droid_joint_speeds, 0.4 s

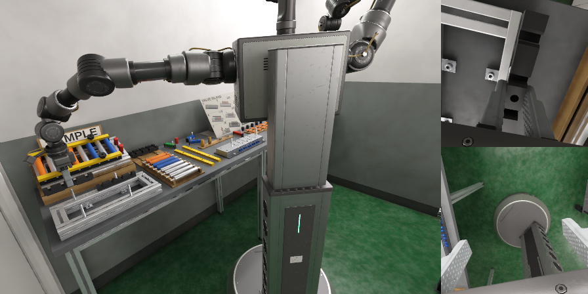R joints 170 34 -146 144 -44 38 -138, 316 -283 423, 0 0 -100, -62 -78 0, 110. L joints 77 110 -122 54 -55 28 -8, -9 850 118, 0 0 -100, 76 65 0, 20. Torso joints 806. Base. Camera -780 267 525, 93 -2 -38, -5 -100 -7

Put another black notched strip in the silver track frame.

[0.00, 0.00, 0.00, 0.00, 0.00, 0.00, 0.00, 0.00, 0.13, -0.02, -0.21, -0.04, 0.10, 0.02, 0.03, 0.86, 0.000, 0.000, 0.000, 0.000]
